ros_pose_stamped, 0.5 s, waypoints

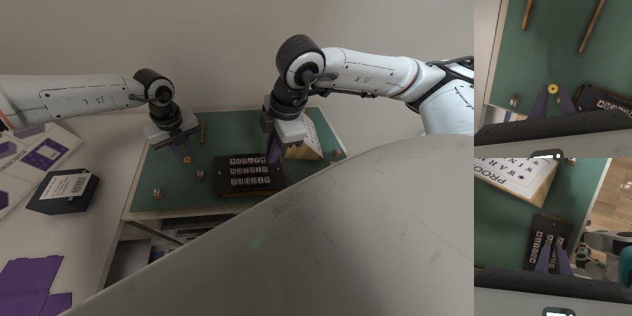R 323 -250 135, 1 -2 -100, -96 28 -1, 14. L 482 -29 70, 1 0 -100, 9 -100 0, 25. Base. Head -28 55. Camera 133 -34 513, 50 -27 -82, -48 -88 0
right_pose: {position: {x: 0.3234, y: -0.2504, z: 0.1347}, orientation: {x: 0.601, y: -0.799, z: 0.009, w: 0.000}}
right_gripper: {position: 0.0138}
left_pose: {position: {x: 0.4824, y: -0.0290, z: 0.0696}, orientation: {x: 0.999, y: 0.045, z: 0.004, w: 0.001}}
left_gripper: {position: 0.0248}
base: {forward: 0.0000, left: 0.0000, turn_left: 0.000}
head: {pan: -0.496, tilt: 0.963}

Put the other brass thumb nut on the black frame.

right_pose: {position: {x: 0.3589, y: -0.4083, z: 0.1736}, orientation: {x: 0.709, y: -0.704, z: 0.034, w: 0.012}}
right_gripper: {position: 0.0353}
left_pose: {position: {x: 0.3934, y: -0.1176, z: 0.0667}, orientation: {x: 0.911, y: 0.413, z: 0.000, w: 0.000}}
left_gripper: {position: 0.0151}
head: {pan: -0.494, tilt: 0.963}
